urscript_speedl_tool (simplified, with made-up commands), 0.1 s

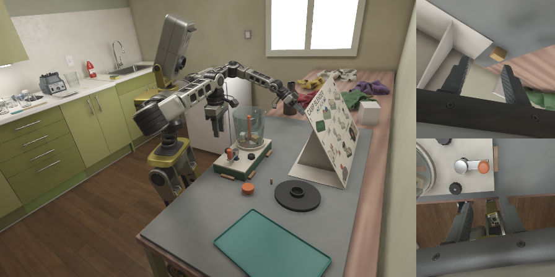R -6 431 860, 0 100 0, -44 0 -90, 40. L 463 551 1228, 61 65 -46, 39 25 88, 49. Base. Camera 1589, -5 47 88, 99 12 0

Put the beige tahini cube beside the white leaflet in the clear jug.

right: speedl(in_tool([-0.025, 0.131, 0.096, 0.00, 0.00, 0.00]), a=5)
right: rq_move(163)
left: speedl(in_tool([0.000, 0.085, 0.109, -0.13, -0.50, 0.72]), a=5)
left: rq_move(142)
set_base([0.000, 0.000, 0.00])
